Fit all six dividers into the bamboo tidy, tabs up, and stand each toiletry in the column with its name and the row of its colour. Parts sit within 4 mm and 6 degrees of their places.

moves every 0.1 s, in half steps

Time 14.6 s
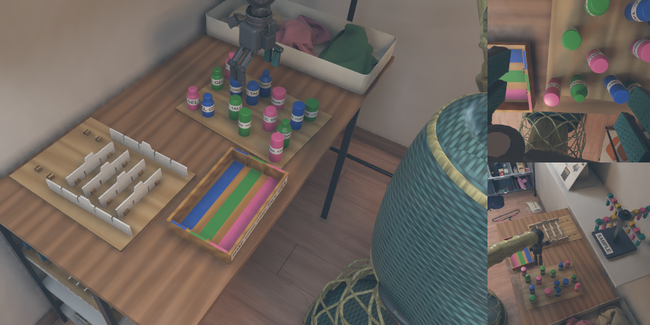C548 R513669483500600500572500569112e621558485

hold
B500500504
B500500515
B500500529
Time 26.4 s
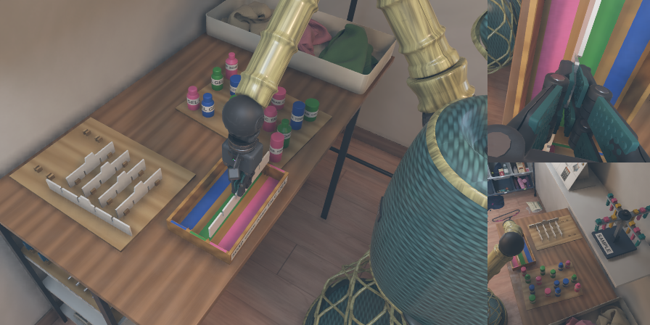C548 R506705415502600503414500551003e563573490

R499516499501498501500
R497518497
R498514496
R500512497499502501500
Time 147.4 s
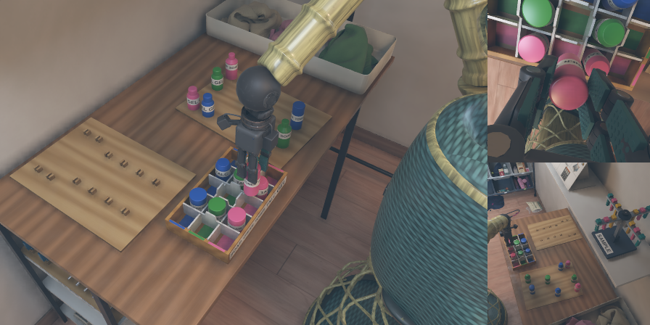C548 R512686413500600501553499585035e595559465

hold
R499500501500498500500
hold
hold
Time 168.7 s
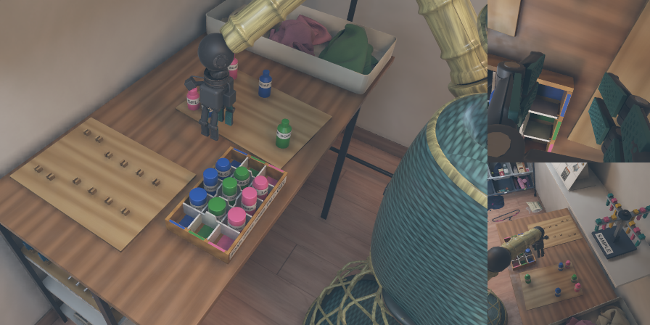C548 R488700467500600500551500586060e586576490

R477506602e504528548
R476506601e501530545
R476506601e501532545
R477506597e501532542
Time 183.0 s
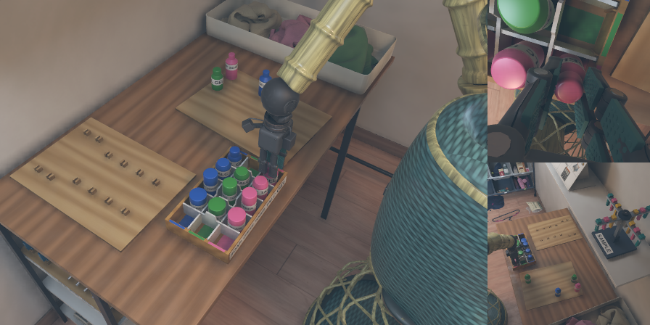C548 R526709437500600501551499586026e597561472

Re494502497
R501502499
R501500499
hold
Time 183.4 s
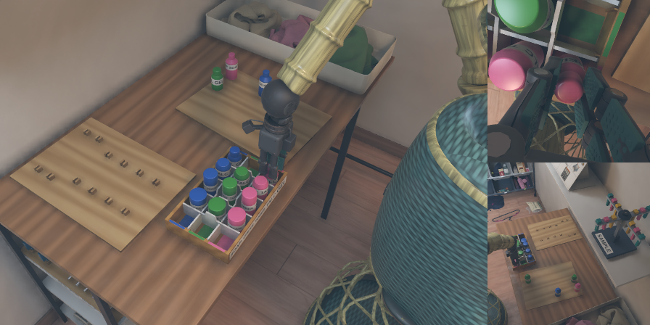C548 R526710436500600501551499586026e596561471

R500500500500500500510
R500500500500500500506
hold
hold
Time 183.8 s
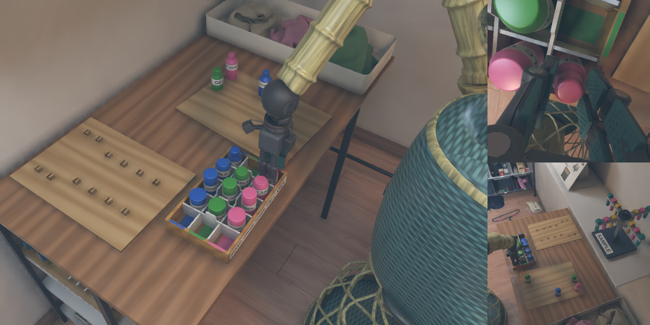C548 R526710436500600501551499586032e596561471

R500498500
R500488500
R499474504
R492456520
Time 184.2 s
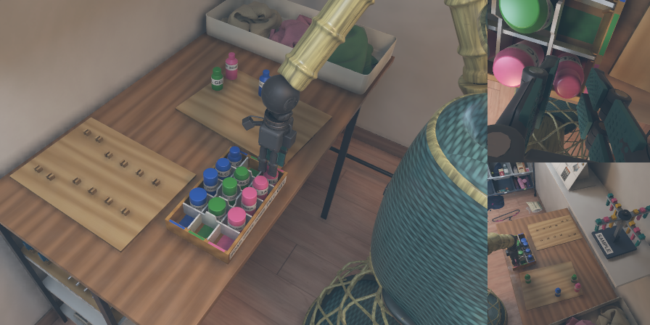C548 R526706437500600501551499586032e598560472

R484450543500500500528
R472466570
R463490589e509522563
R460502594
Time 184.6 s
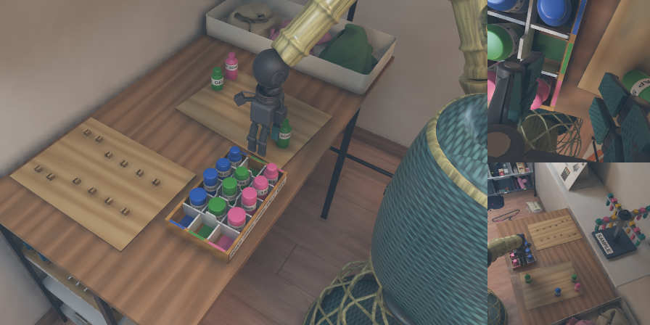C548 R520701453500600500551500586060e604561483

R462504596500500500500
R462500596
R462502596e499530554
R460504597e497534555
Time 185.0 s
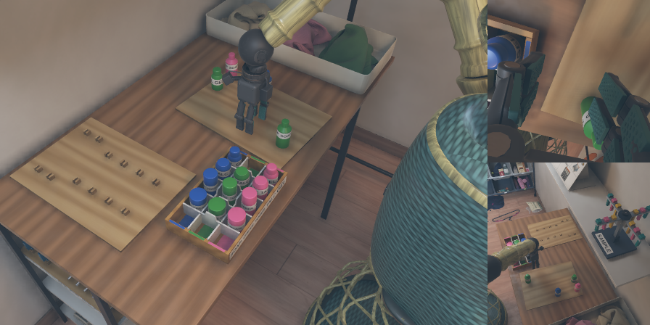C548 R512701474500600500551500586060e604568495

R460502597
R462500596
R463502594
R462502596e494538544
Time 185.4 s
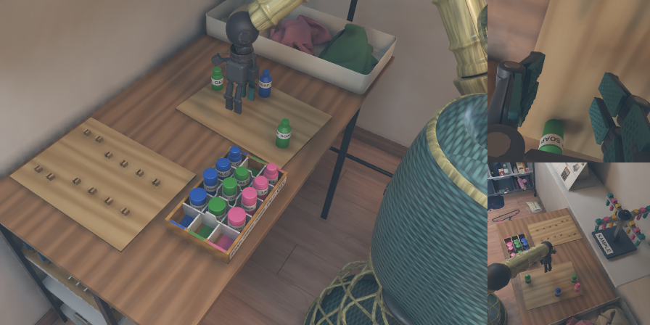C548 R504702496500600500551500586060e603575505

R462502596
R462502596
R460502594
R460502594e485544536
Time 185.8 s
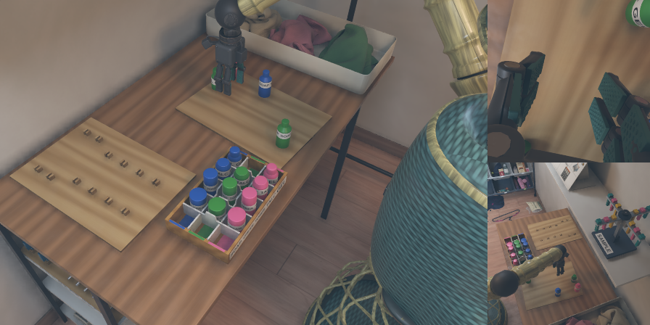C548 R495702517500600500551500586060e600584514

R462502596e485546536
R463502592
R464502584
R469502570
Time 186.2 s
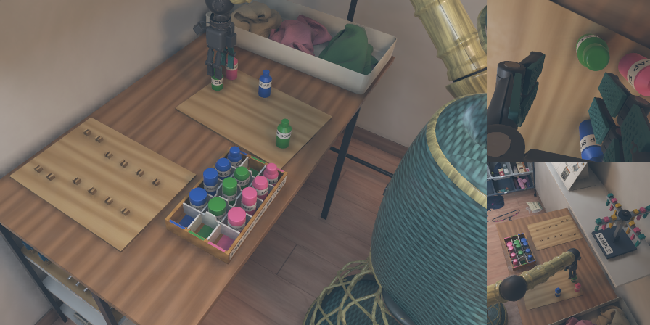C548 R488703537501600500551500586060e597594521

R476500557
R483500539
R491500521500500500500
hold
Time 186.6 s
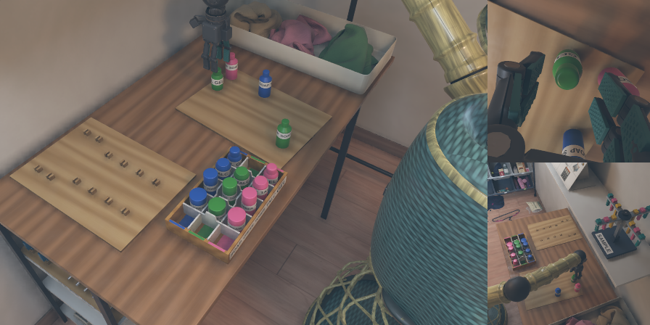C548 R485703544501600500551500586060e594599523

R499498501
hold
hold
hold
hold
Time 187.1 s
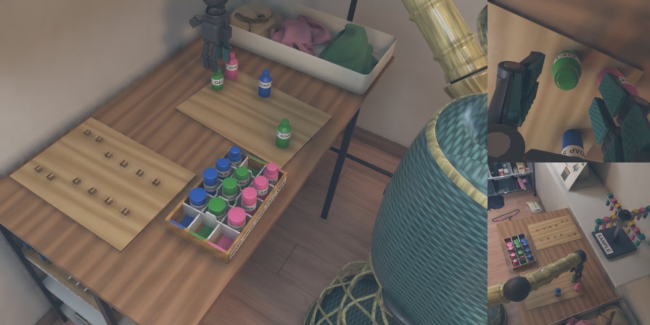C548 R485703545501600500551500586060e594599523

R501508496500500503476
R503518494
R504526496500500500500e499512510
R500530497
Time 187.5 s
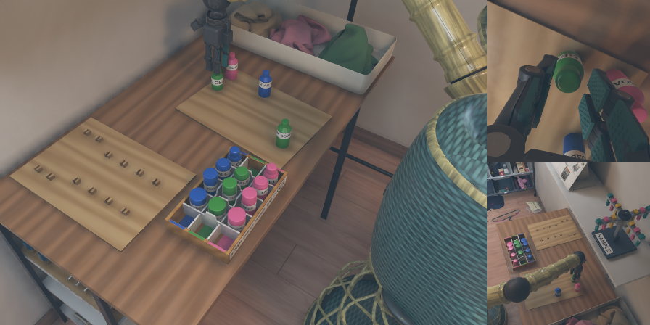C548 R485706544500600500551500586036e594600524

R499526499
R501518499
hold
R500500500
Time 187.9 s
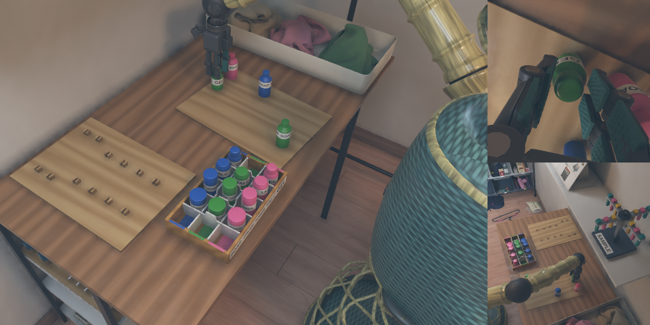C548 R485710544500600500551500586036e593602525

R499500501500500500487
R499500499
hold
hold
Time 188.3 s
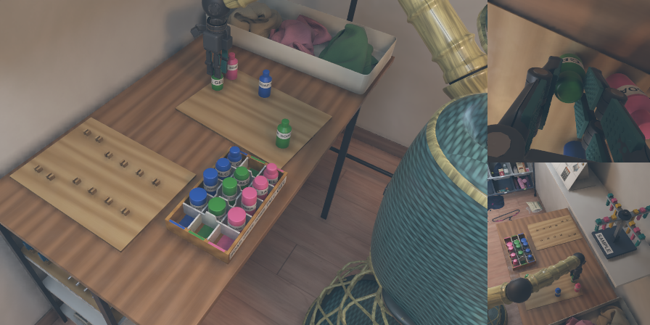C548 R485710544500600500551500586026e593602525

hold
R500498500500500500496
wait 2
R500486500
R503474494
R510468469
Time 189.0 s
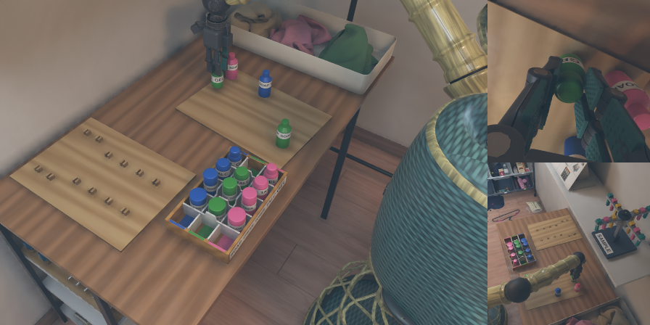C548 R485707543500600500551500586026e594600524

R518470440
R523472417e521454475
R527476404e520454473
R530480402e519452468
